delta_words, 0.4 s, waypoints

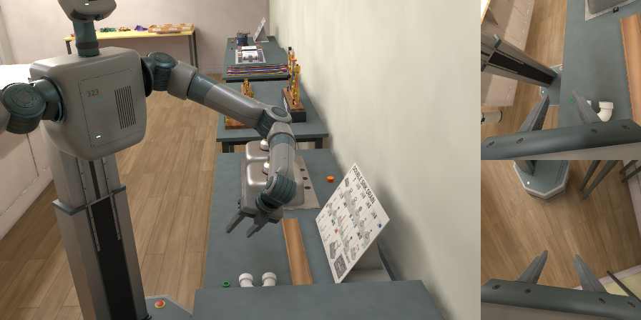R -569 696 609, 0 100 0, 87 0 -49, 67. L -36 766 1133, -48 78 40, 88 43 22, 59. Base. Camera 984, -2 42 91, 100 4 0

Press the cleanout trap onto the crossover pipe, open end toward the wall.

R right 0 tipaway 0 L right 11 down 129 near 63 tipaway 13 cw 15 tipright 23
